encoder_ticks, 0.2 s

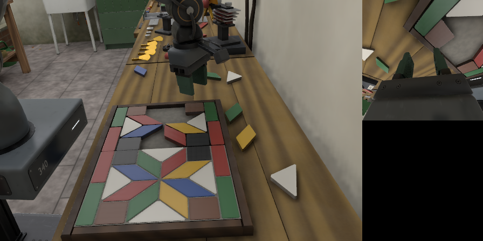R joints -23 27 107 3 42 -128, 478 189 52, 6 7 -100, -51 -86 -9, 47. Torso joints 329. Camera 541 -528 365, -12 86 -50, 99 10 -6
1781,2352,3260,2083,2526,592,47,329

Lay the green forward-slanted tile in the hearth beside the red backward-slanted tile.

1711,2418,3152,2068,2579,651,47,329
